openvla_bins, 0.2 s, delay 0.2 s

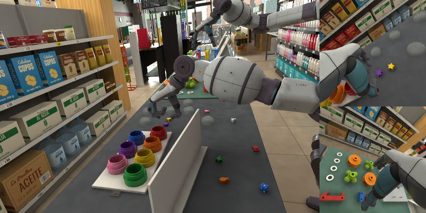R 280 -393 1310, 12 93 35, -80 -12 58, 119, tips 21 -14 152, 30 130 154, 6 130 155. L 24 54 878, 12 93 35, 96 -1 -30, 27, tips 24 -25 135, 25 -89 135, 8 -54 93. Base. Camera 402, -12 -93 -35

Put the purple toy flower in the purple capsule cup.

128 128 128 128 128 128 255 128 128 128 128 128 128 128 128 128 127 140 138 127 129 130 45 129 125 128 129 131 128 128 128 129 128 128 128
